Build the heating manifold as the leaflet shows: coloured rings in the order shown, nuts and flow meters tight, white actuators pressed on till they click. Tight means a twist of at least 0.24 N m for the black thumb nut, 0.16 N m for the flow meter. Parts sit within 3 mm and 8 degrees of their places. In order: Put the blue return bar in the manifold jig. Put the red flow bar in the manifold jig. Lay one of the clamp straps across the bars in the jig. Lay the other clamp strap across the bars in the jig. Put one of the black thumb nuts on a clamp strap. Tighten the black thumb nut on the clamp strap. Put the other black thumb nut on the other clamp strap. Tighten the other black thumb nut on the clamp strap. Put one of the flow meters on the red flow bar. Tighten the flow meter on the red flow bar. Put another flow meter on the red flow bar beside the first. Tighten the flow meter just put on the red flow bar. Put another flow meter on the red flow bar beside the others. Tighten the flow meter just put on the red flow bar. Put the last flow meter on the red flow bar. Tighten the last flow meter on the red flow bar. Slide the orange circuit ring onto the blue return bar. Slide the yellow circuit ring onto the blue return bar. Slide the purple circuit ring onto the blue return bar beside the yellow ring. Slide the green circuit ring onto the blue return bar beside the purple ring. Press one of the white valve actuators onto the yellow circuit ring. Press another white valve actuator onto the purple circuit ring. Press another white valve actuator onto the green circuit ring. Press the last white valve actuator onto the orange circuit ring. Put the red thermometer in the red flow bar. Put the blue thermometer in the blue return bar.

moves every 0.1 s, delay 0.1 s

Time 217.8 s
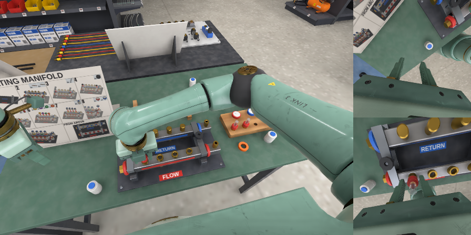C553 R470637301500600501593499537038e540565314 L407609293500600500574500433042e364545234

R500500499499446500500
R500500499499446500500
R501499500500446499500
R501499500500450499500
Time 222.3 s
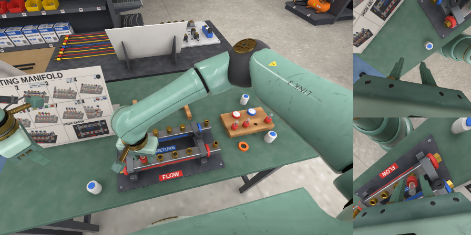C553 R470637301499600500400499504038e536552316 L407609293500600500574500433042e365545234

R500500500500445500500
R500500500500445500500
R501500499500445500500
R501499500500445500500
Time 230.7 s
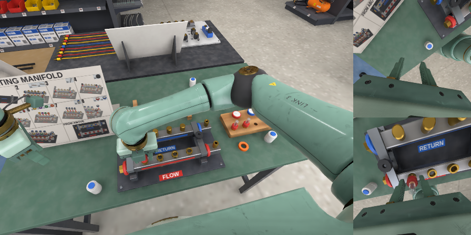C553 R470637301500600500595500530038e541566314 L407608293500600500574500433042e365545234

R500500500500451500500
R500499499500469500500
R500499500500489500462
R500500500500500500500
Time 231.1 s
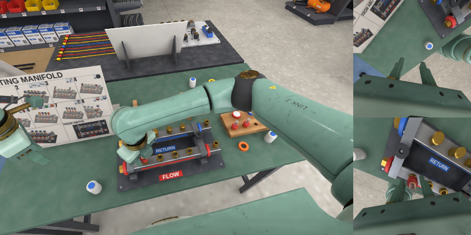C553 R470637301500600500558500582038e541568313 L407608293500600500574500433042e365545234

R500500499500507500500
R500500499500525500500
R500500499500543501500
R500500499500552501500
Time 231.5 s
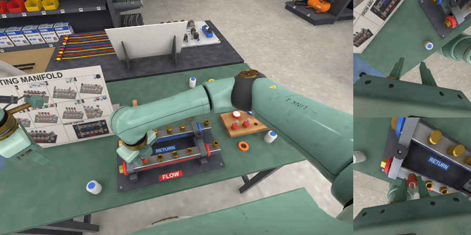C553 R470637301500600500569500572026e541567313 L407608293500600500574500433042e364545234

R500500499500553501500
R500500499500554501500
R500500499500554501500
R500500499500554501500
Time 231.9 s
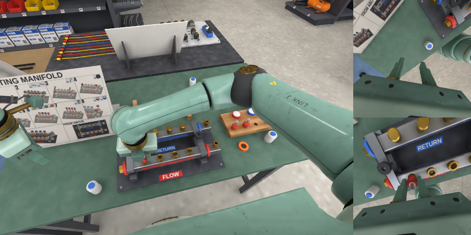C553 R470637301500600500600500503026e540564314 L407608293500600500574500433042e365545234

R500500499500553501500
R499500499500554501500
R499500499501554501500
R499500499501553501500
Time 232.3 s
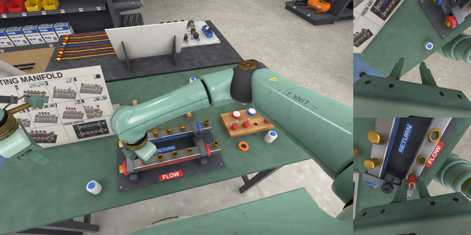C553 R470637301500600500571499430026e539562315 L407608293500600500574500433042e364545234

R499500499501553501500
R499500499501554501500
R499500499501554501500e499497500
R499500499501553501500
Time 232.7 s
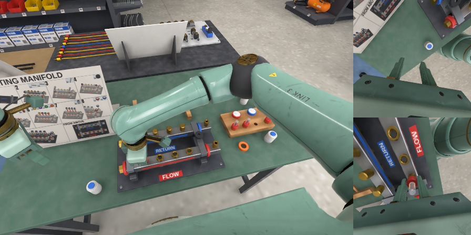C553 R470637301500600499500499400026e538559315 L407608293500600500574500433042e364545234

R499500500501553501500
R499500500501554501500
R499500500501553500500
R499500500501553500500
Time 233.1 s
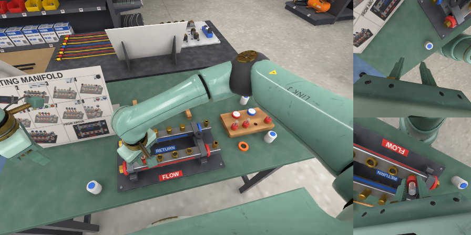C553 R470638301500600499429499430026e538557315 L407609293500600500574500433042e364545234

R500500500501551500500
R500500500501533500500
R500500499500514500500
hold
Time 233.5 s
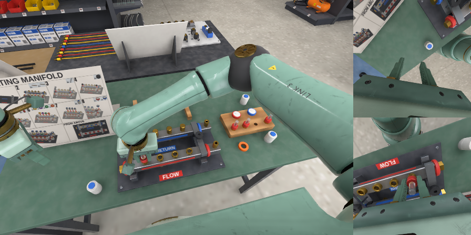C553 R470638301500600500401500486026e536554315 L407609293500600500574500433042e365545234

hold
R500500499500502500514
R500500499500502500513
hold
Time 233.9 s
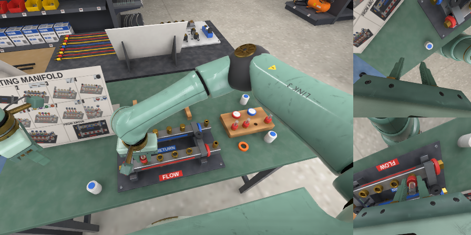C553 R470638301500600500401500489030e536554315 L407609293500600500574500433042e365545234

hold
hold
hold
R500490500
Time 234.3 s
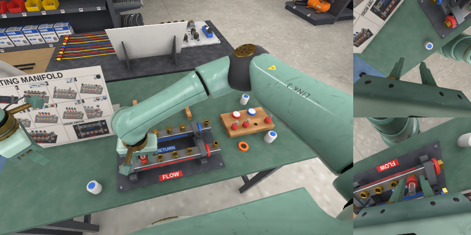C553 R470638301500600500400500490039e536554315 L407609293500600500574500433042e365545234

R501478500500499500505
R505465502500496500500
R511460503500492500500
R526470509500487500500
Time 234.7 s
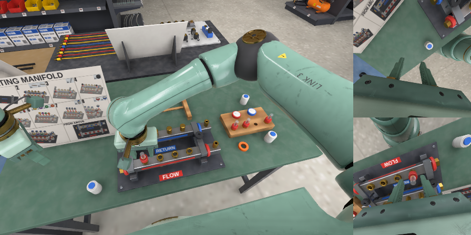C553 R471627301500600500401500486044e538548317 L407609293500600500574500433042e365545234

R542486515500484500500
R550497519500483500500
R551502519500483499500
R551503518499482499500
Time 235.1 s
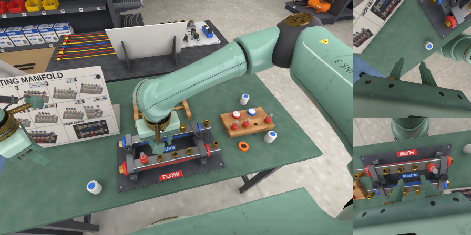C553 R488622308499600501407499464044e555542320 L407609293500600500574500433042e364545234

R551503518499482499500e555506494
R551503519500483499500e553507490
R551503519500483499500
R551502519500483500500
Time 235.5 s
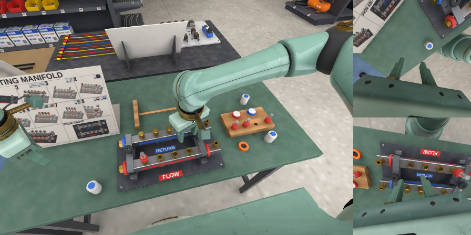C553 R510622316499600500419499441044e578544317 L407608293500600500574500433042e364545234

R550502518500483500500
R550502518500483499500
R550503519501483499500
R550503519501483499500
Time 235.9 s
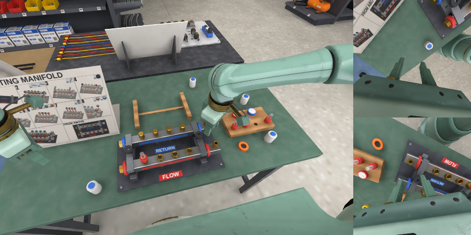C553 R532624325499600500437499423044e598546308 L407609293500600500574500433042e364545234

R549502519500483499500
R550502520500482500500
R549502519500482500500
R551502519501483499500
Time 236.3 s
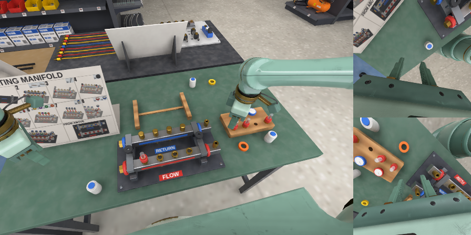C553 R554625333499600500459499409044e612546298 L407609293500600500574500433042e364545234

R550502519501483499500
R550502519501482500500
R549502519500483500500
R550502520501483499500
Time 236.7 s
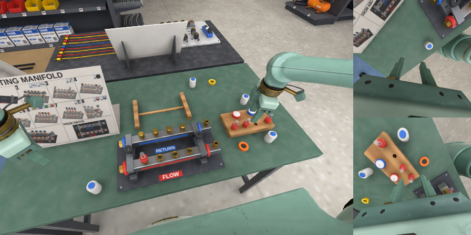C553 R575626341499600500484500401044e620547289 L407609293500600500574500433042e364545234

R550503520501482499500
R549505520501482499500
R546509518501483499500e499501501
R531516513501487500500
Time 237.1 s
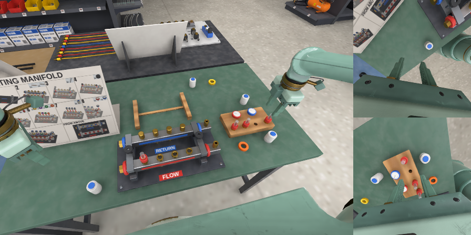C553 R597628350499600500509500400044e622548285 L407609293500600500574500433042e364545234

R517521507501490499500
R506517502500494499500
R501508501
hold
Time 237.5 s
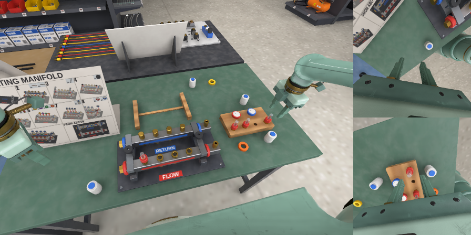C553 R604635352499600499522500402044e621550287 L407609293500600500574500433042e364545234

hold
hold
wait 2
R501511504
R502523507501500500500
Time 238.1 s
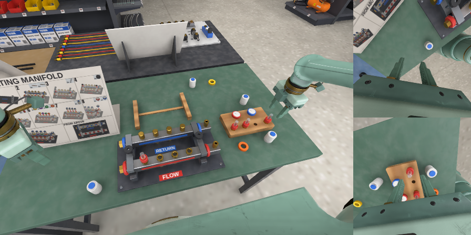C553 R604636352500600500522500402044e620550288 L407609293500600500574500433042e364545234

R501530505
R500530502
R500525500
R501518500
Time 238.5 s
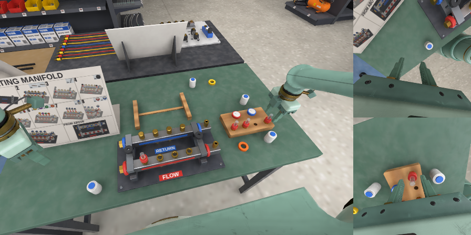C553 R604647354499600500522500402044e616556292 L407609293500600500574500433042e364545234

R500511500
R500505500500500499460
R500501500500500499460
R500499499500500500471
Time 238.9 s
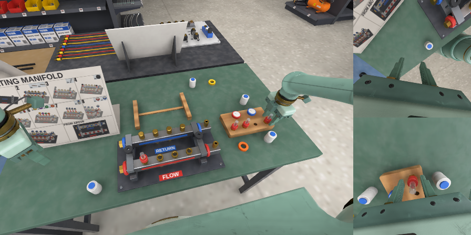C553 R604653354500600500521500402029e614559293 L407609293500600500574500433042e364545234

hold
R500499500
hold
hold
R500488499500499500500
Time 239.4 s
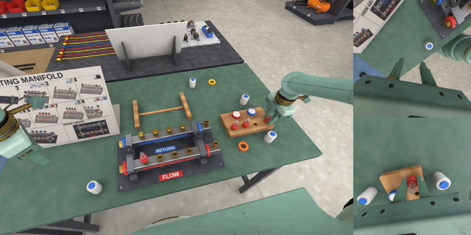C553 R604653354500600500521500402026e614559293 L407609293500600500574500433042e364545234

R499476499500496500500
R495463497500490500500
R489456494500485500500
R478458489500482500500e512480490
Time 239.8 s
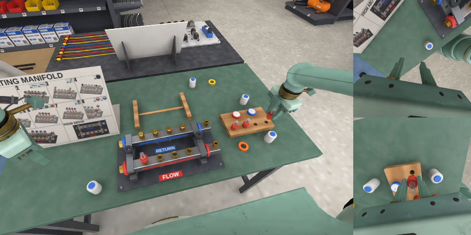C553 R602641354500600501531501405026e618554290 L407609293500600500574500433042e364545234

R466467484499481500500
R456478481499480500500
R452489479499481500500
R450494478499480500500
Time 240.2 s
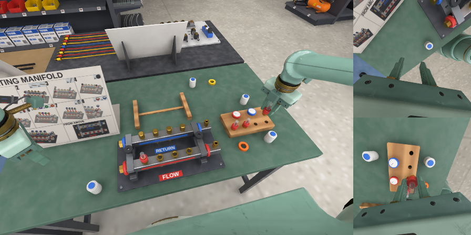C553 R588628347501600501557501418026e621548287 L407609293500600500574500433042e364545234

R449496478499480501500
R450497478499481501500
R449497478500481500500
R450496478500480500500e483500519
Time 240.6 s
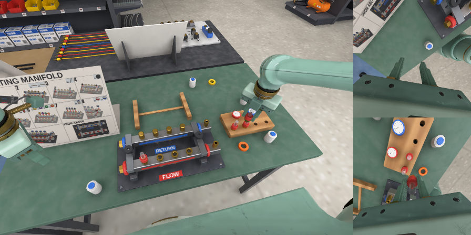C553 R566627338500600500578500437026e619549290 L407609293500600500574500433042e364545234

R451496479500481500500e480499521
R450497478499481500500
R451497478499481500500
R450496479500480500500
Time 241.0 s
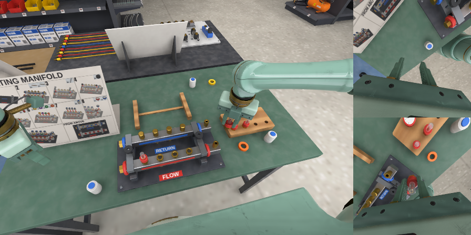C553 R544625329500600500592500462026e610549299 L407609293500600500574500433042e364545234

R451496479500480500500
R451497479500481500500
R451497479500481501500
R450496479500481501500
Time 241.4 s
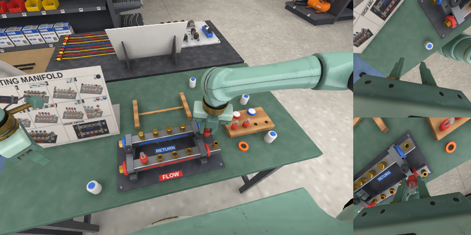C553 R523624320501600501600499490026e596551309 L407609293500600500574500433042e364545234

R451496479500481500500
R451496479500481500500
R451497479500481500500
R450499479500481500500
